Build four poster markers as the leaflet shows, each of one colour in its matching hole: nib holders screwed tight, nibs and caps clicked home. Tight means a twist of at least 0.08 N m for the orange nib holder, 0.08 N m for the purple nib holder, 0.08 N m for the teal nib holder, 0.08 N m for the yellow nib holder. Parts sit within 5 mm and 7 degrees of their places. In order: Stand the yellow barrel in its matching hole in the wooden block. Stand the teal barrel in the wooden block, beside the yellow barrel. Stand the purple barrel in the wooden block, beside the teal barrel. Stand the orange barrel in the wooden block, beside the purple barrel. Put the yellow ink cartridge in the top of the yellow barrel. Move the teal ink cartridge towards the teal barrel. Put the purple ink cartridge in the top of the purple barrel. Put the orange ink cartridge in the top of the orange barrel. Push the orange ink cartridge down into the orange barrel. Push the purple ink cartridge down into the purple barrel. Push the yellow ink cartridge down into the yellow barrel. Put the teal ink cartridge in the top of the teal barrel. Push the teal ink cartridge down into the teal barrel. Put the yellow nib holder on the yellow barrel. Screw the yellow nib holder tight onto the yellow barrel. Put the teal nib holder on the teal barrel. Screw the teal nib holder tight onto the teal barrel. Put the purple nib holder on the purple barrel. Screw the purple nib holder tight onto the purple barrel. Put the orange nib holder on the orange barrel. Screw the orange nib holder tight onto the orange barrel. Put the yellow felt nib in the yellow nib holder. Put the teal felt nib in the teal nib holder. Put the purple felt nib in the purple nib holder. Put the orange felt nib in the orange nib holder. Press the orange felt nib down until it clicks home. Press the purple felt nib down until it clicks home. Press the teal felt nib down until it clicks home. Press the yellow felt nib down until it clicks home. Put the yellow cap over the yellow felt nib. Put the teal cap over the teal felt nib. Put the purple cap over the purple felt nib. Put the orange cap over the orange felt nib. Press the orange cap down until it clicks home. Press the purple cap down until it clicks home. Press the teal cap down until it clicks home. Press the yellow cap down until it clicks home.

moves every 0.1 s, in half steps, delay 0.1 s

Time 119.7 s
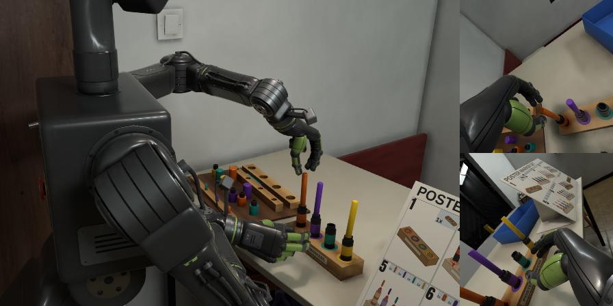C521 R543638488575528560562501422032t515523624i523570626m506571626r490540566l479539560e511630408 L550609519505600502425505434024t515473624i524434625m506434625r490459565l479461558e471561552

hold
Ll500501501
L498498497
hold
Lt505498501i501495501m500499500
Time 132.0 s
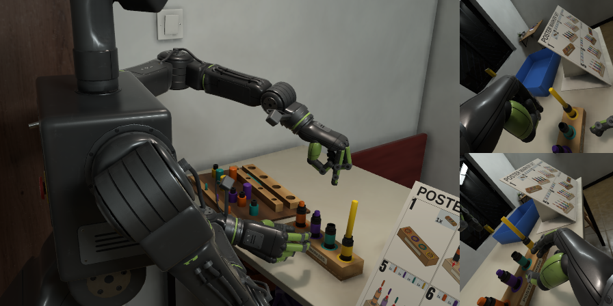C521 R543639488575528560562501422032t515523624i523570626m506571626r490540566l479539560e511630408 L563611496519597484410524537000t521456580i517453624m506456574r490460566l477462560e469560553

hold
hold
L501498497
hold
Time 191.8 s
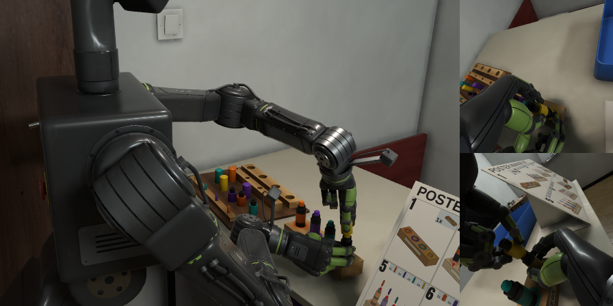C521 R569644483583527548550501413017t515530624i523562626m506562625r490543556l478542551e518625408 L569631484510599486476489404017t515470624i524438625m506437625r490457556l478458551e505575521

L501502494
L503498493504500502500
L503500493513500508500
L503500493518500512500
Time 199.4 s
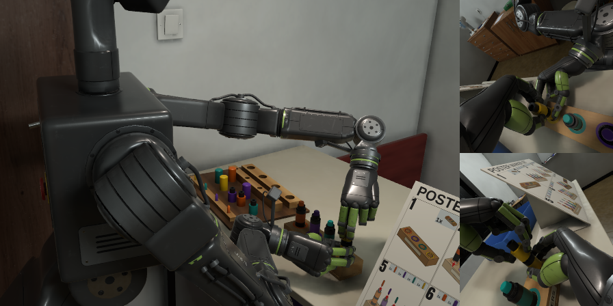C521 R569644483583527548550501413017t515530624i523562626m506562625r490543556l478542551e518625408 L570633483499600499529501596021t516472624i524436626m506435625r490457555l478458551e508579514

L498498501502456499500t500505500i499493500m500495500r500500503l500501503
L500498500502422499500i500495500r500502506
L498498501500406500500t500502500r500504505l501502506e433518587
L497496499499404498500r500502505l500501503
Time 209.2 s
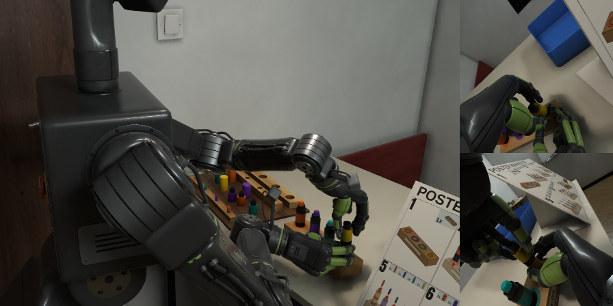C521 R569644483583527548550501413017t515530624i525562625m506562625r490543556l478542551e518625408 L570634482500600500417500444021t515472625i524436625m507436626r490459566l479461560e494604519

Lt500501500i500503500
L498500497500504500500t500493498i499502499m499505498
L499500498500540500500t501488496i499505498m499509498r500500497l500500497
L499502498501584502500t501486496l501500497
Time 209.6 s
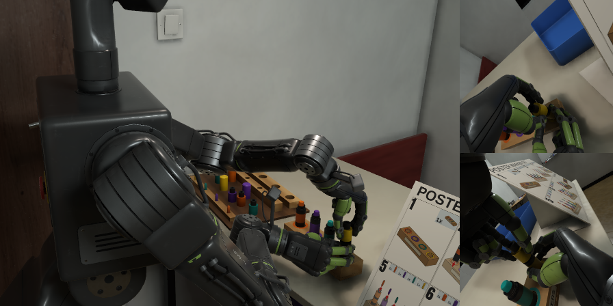C521 R569644483583527548550501413017t515530624i525562625m506562625r490543556l478542551e518625408 L570634482500600500415500448019t515471625i524438626m506436625r490459566l479461559e492604521

L497502499501606502500i499506498
L497500499500612500500t500485496i499507498m500507497r500500497l501499497
L497500499497608499500t500484495m500508497e482454551
L498500497497602499500t500483495i499508498m500509497r500500497e502428545
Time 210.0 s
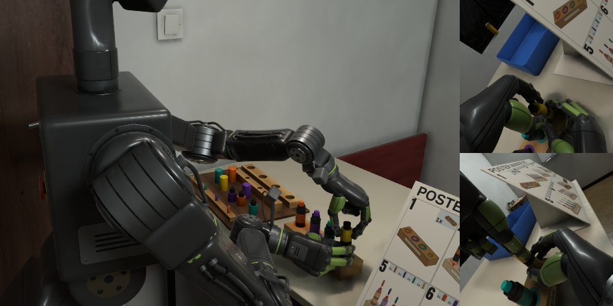C521 R569644483583527548550501413017t515530624i525562625m506562625r490543556l478542551e518625408 L569634482499600501402499521018t516470624i524438625m506437625r491460562l479460555e486597533

Rt505531487 L499500498497594499500m500508497r499500497l500500498e515430526
L500498500500588500500l500500498
L500498500500588500500r500499497l500500498
L500500500500592500500
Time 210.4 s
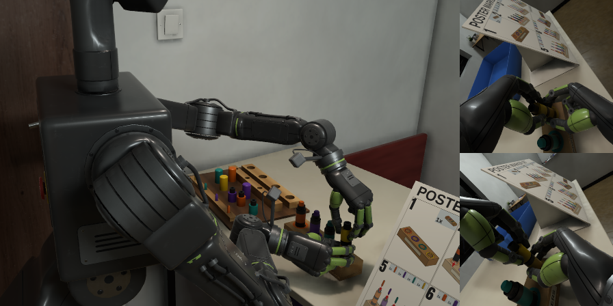C521 R569644483583527548550501413017t515530624i525562625m506562625r490543556l478542551e518625408 L569634483499600501438499578017t516470624i524439625m506437625r490460558l479460553e491588534

L500500500500598500500l500499499
L499500498500598500500
L499500498500596500500r499499499l500499499
L499498498500578500500t500490498i499504499m500505499
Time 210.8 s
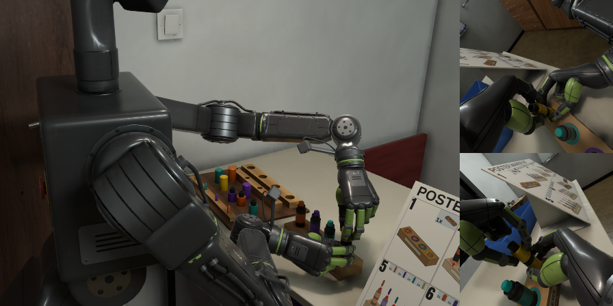C521 R569644483583528548550501413017t515530624i525562625m506562625r490543556l478542551e518625408 L570634483499600500503500600017t516470624i524439625m506437625r490459557l479459552e504584519

L498498497501544502500t500499500i500501500m500501500r500501500l500501500
L497498499503512501500t500502500i500498500m500498500r501501501
L496498501502492499500t500504500i500496500m500496500
L498498501502468499500t499506500i500492500m500493500r500500502l501500502e478510539
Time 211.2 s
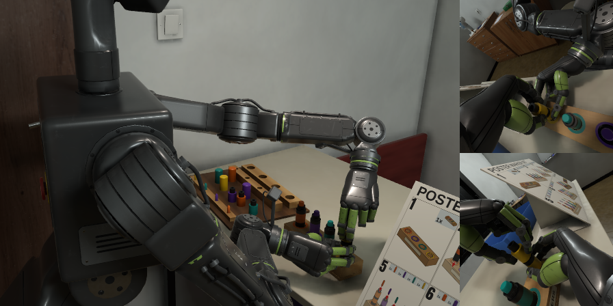C521 R569644483583527548550501413017t515530624i525562625m506562625r490543556l478542551e518625408 L570634483499600500530500596021t516472625i524437626m506436626r491459557l478460552e508582514

L500498500500436500500r500502503l501502503
L498498501500412500500t499502500i500496500r499501505l500501505
L498498501500402500500m500499500
L497496499499402498500l500500502e435510568
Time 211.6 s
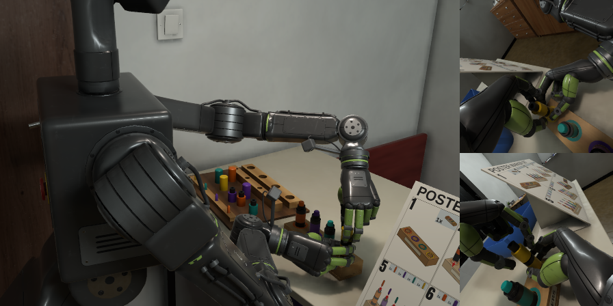C521 R569644483583527548550501413017t515530624i525562625m506562625r490543556l478542551e518626408 L570635484499600501480499598032t515477625i524430626m506430626r490461561l479461556e496587529

L497496495499406498500r500500502l501500502
L497496495499412498500r500500502
L497498492500416500500r500500502e472532509
L498498494500412500500r500500502l500500502e480568482
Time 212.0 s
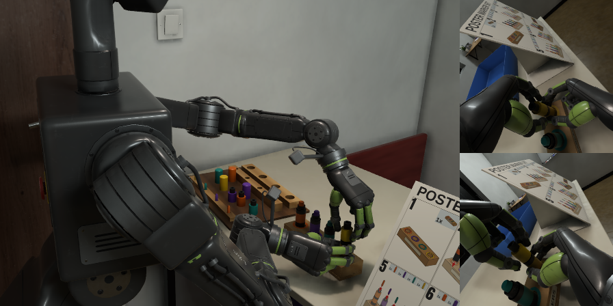C521 R569644483583527548550501413017t515530624i525562625m506562625r490543556l478542551e518625408 L569634483500600500423499564032t515477625i524430626m506430626r490460564l479461558e487589537

L499498496500404500500e492582460
L499498498500396500500
L501498497500392500500t500494500i500506500m500506500
L501498497500390500500
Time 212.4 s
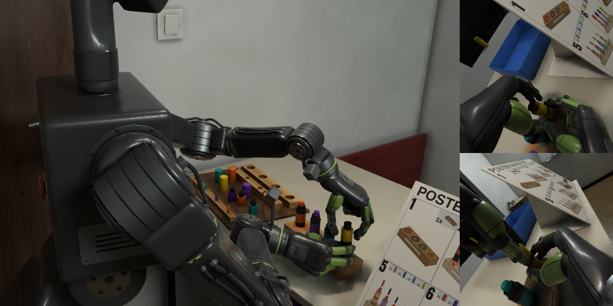C521 R569644483583527548550501413017t515530624i525562625m506562625r490543556l478542551e518625408 L569634483499600500400499498032t515477625i524430626m506430626r490460565l479461560e488602528

Rt506531487i496483494m499486494 L499498496501400502500t500494500i500506500m500506500
L498498497503438501500t500495500i500506500m500506500
Lt501499499i500502499m500502499
L497500499t501493498i499504499m500505498r500499499l500499499
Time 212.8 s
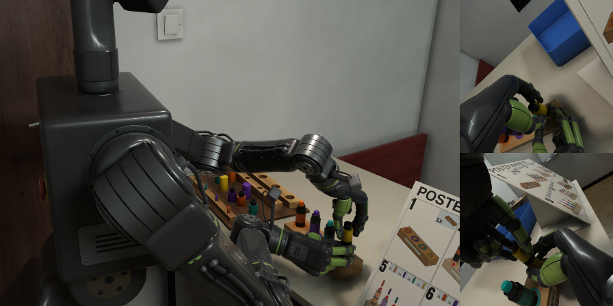C521 R569644483583527548550501413017t516530624i525562626m505562625r490543556l478542551e518625408 L570634482501600500417500444020t515471625i524437626m506436627r490460566l479461560e493605518

Lt502486495i498506497m500507496r500500497l501500497
Lt502482494i498508497m500509496
Lt501487496i499506498m500507497r500500497l501499497
L499498498501528502500t501490498m499506498r500500497l501499497
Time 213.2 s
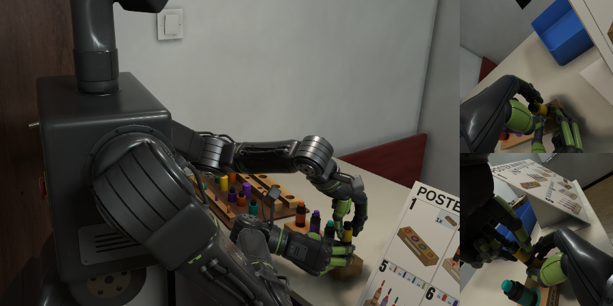C521 R569644483583527548550501413017t516530624i525562626m505562626r490543556l478542551e518625408 L570634482500600500417500444018t515470624i524437625m507436625r490460563l479461557e494605518

L497500499499572503500
L496500501498602501500t500489497r500500497l500500498
L497500502499612498500t499487496i499507498m500507497l500500498
L497500499499608498500t499485496i499508498m500508497r500499497l500500498e476460553
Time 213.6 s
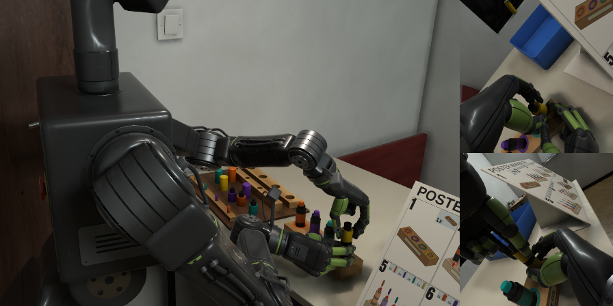C521 R569644483583527548550501413017t516530624i525562626m505562625r490543556l478542551e518625408 L569635482499600500400499495018t516470624i524437625m506436625r490460560l479460554e486602530

L499500498498604501500t499485495l500499498e495436547
L499498498498598501500e514422534
L500498500497590499500r499499499
L501498502499586498500
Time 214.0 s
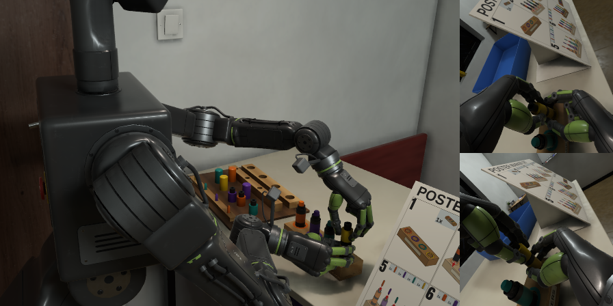C521 R569644483583527548550501413017t516530624i525562626m505562625r490543556l478542551e518626408 L569635483499600501423499564017t515469624i524438625m506436625r490459557l479459552e488589536

L500500500500590500500m500509496r500499499l500499499
L502498499500596500500
L501498497498598501500
L501498497500594500500r499498499
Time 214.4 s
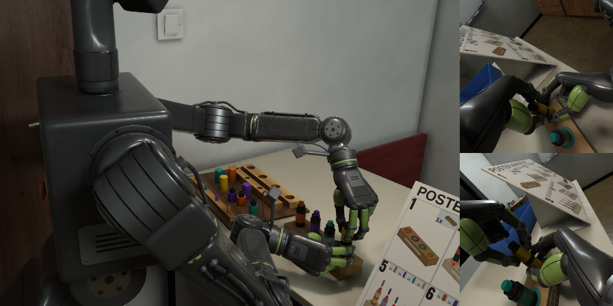C521 R569644483583527548550500413017t516530624i525562626m505562625r490543556l478542551e518626408 L570635483499600500481500598017t515469624i524438625m506436625r490458556l478458551e500587524

Rt504531487i496482493 L499498498500586500500t500489497i499505498m500507497r500499500
L499498498500556500500t500496499i500502499m500502499
L499498498502522499500t500501500i500499500m500499500r500501500
L497498499502498499500t500503500i500497500m500497500r500501500
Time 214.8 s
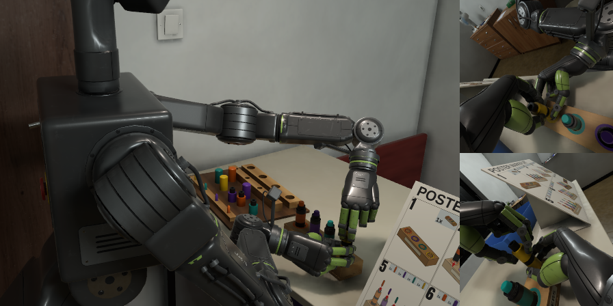C521 R569644483583527548550501413017t516530624i524562626m505562625r490543556l478542551e518626408 L570635483499600499530501595019t515470624i525437625m506435625r490457556l478458551e509582511

L497498502502480499500t500505500i500495500m500495500e486504526
L498498501502450499500
L498498501500422500500t500502500i500496500r500500501l500500501
L497498499500406500500t500501500r500501502l500501501e431530583
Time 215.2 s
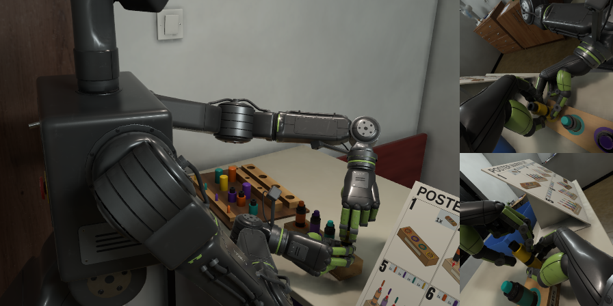C521 R569644483583527548550501413017t516530624i524562626m505562625r490543556l478542551e518625408 L570635483499600501506499600028t515475624i525433625m506431625r490458556l478458551e501585522

L497496499499402498500t500501500i499498500r500501506l501502505
L496498498499406498500m501500500r500501504l500501503
L497498495499410498500r500501503l501501506
L497498492500412500500r500500502e467514523
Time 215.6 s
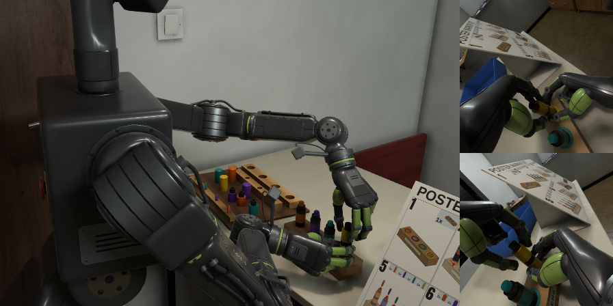C521 R569644483583527548550500413017t515530624i524562626m505562626r490543556l478542551e518625408 L570635484499600500440499580030t515475624i524430625m506430625r490459561l478460555e489588535

L498496494500410500500r500500502l501501504e476546497
L499498496500408500500t500499500i500501500m500503500r500500504e484576470
L499498498500400500500t500496500i500504500m500505500e498574455
Rt503531487m501486494 L499498498500394500500m500505500
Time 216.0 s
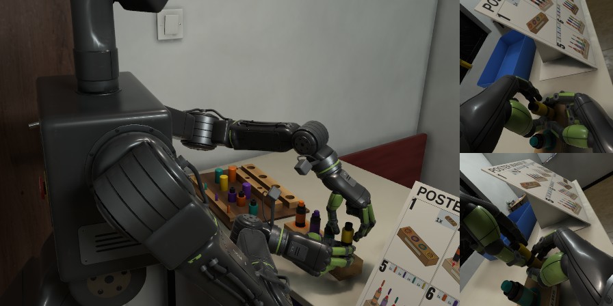C521 R569644483583527548550501413017t515530624i524562626m505562626r490543556l478542551e518625408 L569635483499600500404499526029t515475624i524431625m507432625r490460564l479461559e486601531

L501498497502422499500i500504500m500505500
L501498497502466499500t500497500i500504500m500506499
Lt500502500i500504500m500501499
L497498499i500504500
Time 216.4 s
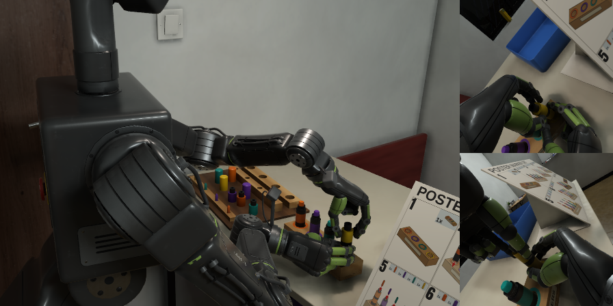C521 R569644483583527548550501413017t515530624i524562626m507562626r490543556l478542551e518626408 L570635483500600500402500482021t515472624i524436625m507437626r490460566l479461559e488604526

Lt500499500i499500500m500501500
L498500497501532502500t501492499i499502499m500504499r500500499l500500499
L499502498501576502500t501489498i499504499m499506499r500500497l500500497
L500500500500600500500t501490498i500505499m499506498
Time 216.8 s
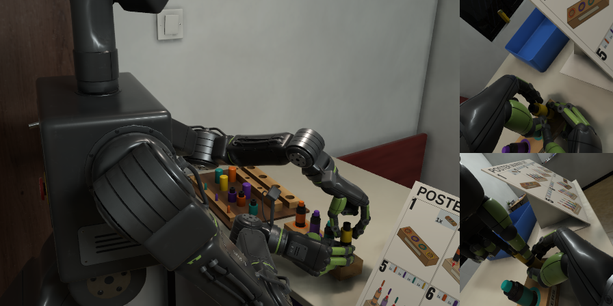C521 R569644483583527548550501413017t514530624i524562626m507562626r490543556l478542551e518626408 L570635482499600500400499499020t516472624i523437625m507437625r490460565l479461559e486602530

L499500498498602501500t500489497i500506498m500506498r500500497e498442540
L498500497498598501500t499487496i499506498m500507497r500500497l501499498e515422533
Rt505530487 L500498500497592499500t500485496i499506498l501499498e526442509
L500498500499590498500t500485495m500508497r500500497l501499498
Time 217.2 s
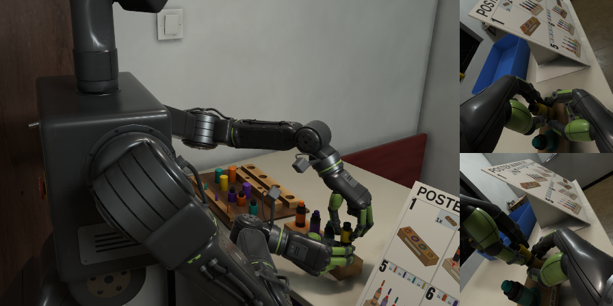C521 R569644483583527548550501413017t514530624i524562626m507562626r490543556l478542551e518625408 L570635483499600500425499566018t516471624i523438625m506438625r491460561l479460556e489589535

L500498500500592500500r500500497l500500498
L499498498500598500500l500500498
L501498497500598500500
L501498497500592500500t499486496i499507498r499499498l500499498
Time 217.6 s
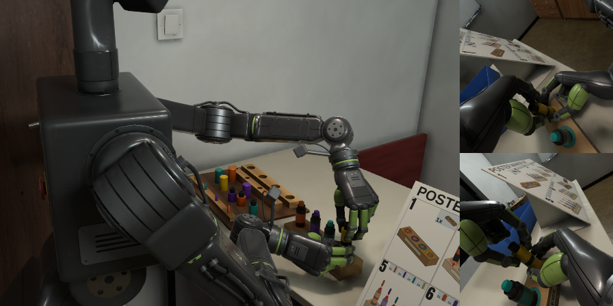C521 R569644483583528548550501413017t515530624i524562626m507562626r490543556l478542551e518625408 L570635483499600500484500599017t516470624i524438625m506438625r491460558l479460553e500587524

L499498498500580500500t499491498i499505499m500505498r500499499l500500499
L497498499500548500500t500498500i500501500m500501500r500500501l500500501
L497498499t500501500i500498500m500498500
L497498499502496499500t500503500i500496500m500496500
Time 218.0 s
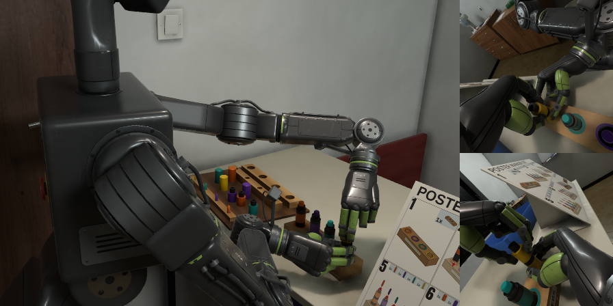C521 R569644483583527548550501413017t515530624i524562626m507562626r490543556l478542551e518625408 L570635483499600499531501595019t516471624i524437625m506437625r491460558l479460553e509582511

L497498499502476499500t500504500i500495500m500496500
L498498501502444499500i500497500m500497500e457522565
L499498503502418499500t500501500i500497500m500496500r500500502l500500501
L497498502500406500500t499501500l500500503
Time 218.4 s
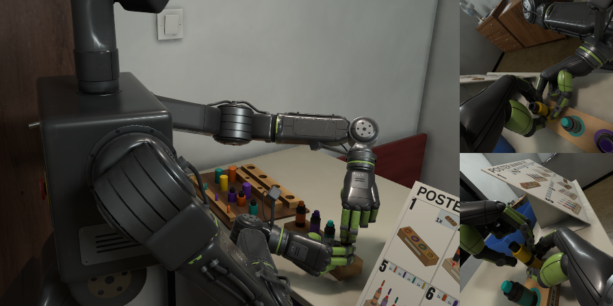C521 R569644483583527548550501413017t515530624i524562626m507562626r490543556l478542551e518625408 L570635483499600501503499600027t516475624i524433625m506433625r491460559l479460553e501586523

L496496498499402498500i500498500e435516571
L498496497499404498500r500500502l500500503
L497498495499410498500
L495500493497412499500r500500502l500500502e468528517
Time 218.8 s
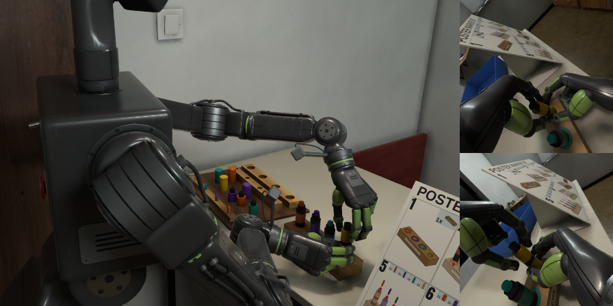C521 R569644483583527548550501413017t515530624i524562626m507562626r490543556l478542551e518625408 L570635484499600501438499578030t515475624i524430625m506430625r491460562l478460557e489588536

L498498494497410499500r499500502e476562490
Rt505530488m498485493 L498498497500406500500t500496500i500505500m500505500r499500504l501501502e487582463
L499496498501398502500e504568449
L501496497500398500500i500505500m500505500
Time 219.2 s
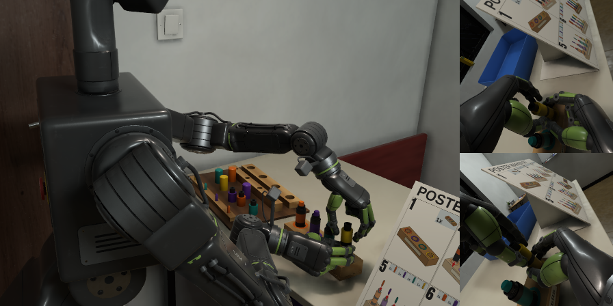C521 R569644483583527548550501413017t516530624i524562626m506562626r490543556l478542551e518625408 L569635483499600499403499522026t515474624i524433625m506432625r490460565l479460559e485602530

L501498497502430499500t500497500i500501500m500501500
L499498498t500497500i500499500
Lm500499500
Lt500496500
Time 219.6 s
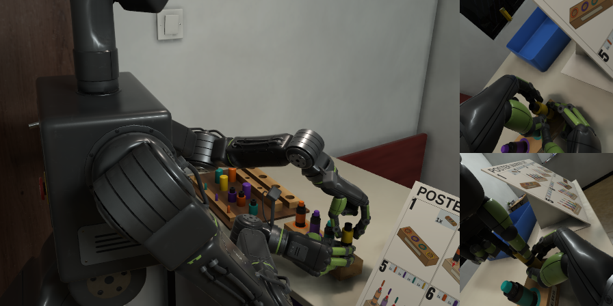C521 R569644483583527548550501413017t516530624i524562626m506562626r490543556l478542551e518625408 L570635483500600500402500482021t516470624i524434626m506434626r490460566l479461560e488605526

Lt500496499i499504499m500504499r500500499
Lt500490497i499507498m500507497r500500497l500500498e506478513
L501498497t501485495i499510498m499509497e511454527
Lr500500497l501500497e513442530
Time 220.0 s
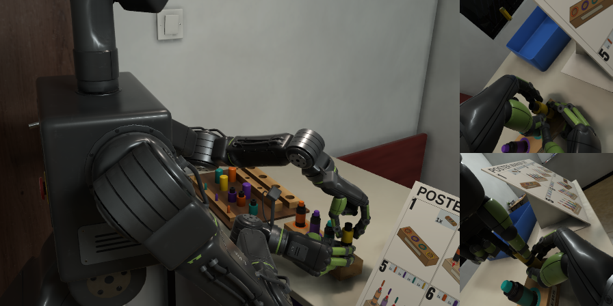C521 R569644483583527548550501413017t516530624i524562626m506562626r490543556l478542551e518625408 L570635483500600500402500482018t515469624i524435625m507436625r490460564l479461558e489600528

Lt501485495r500500497e514440527
L499498498l501499497e513440523
Lr500500497e514440517
L498496497l500500498e515436514
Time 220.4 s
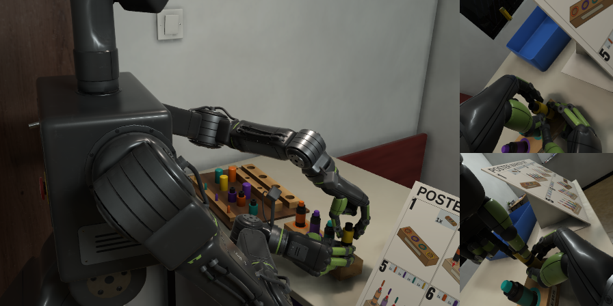C521 R569644483583527548550501413017t516530624i524562626m506562626r490543556l478542551e518625408 L570635483499600500402499482017t515468624i524436625m506436625r490460561l479460555e492587533

Lr500499497l500500498e512440511
hold
Li498508497r500499498l500499498
hold
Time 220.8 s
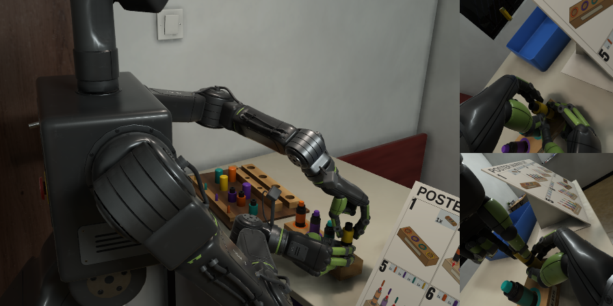C521 R569644483583527548550501413017t516530624i524562626m506562626r490543556l478542551e518625408 L569635483499600500402499482017t515468624i524436626m506436625r490460558l479460553e493579535

hold
L501498497500506500500r500499499l500499499
L499498498500540500500t502483495i499509498m500508497
L500498500500576500500t502483494i499510497r500499499l500499499e474480530
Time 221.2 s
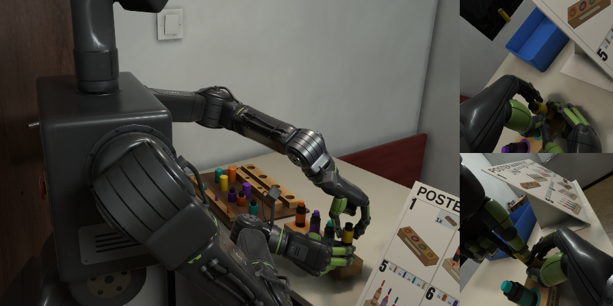C521 R569644483583528548550501413017t516530624i524562626m506562626r490543556l478542551e518625408 L570635482499600500400499494017t515468624i524436625m506436625r490459557l478459552e492579536

L498496501500586500500r499499499e482468524
Rt503530488 L498496501500578500500m500508497r499498499
L500496500499574498500
L502498499499572498500
